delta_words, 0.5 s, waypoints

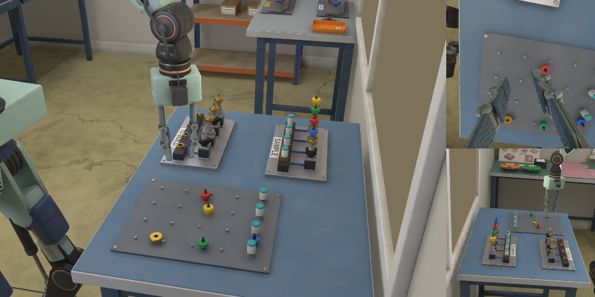R -94 553 928, 0 100 0, 97 0 23, 37. Base. Camera 673, 0 51 86, 100 0 0

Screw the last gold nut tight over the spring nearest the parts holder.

R left 30 down 34 near 113 ccw 48 B500500500
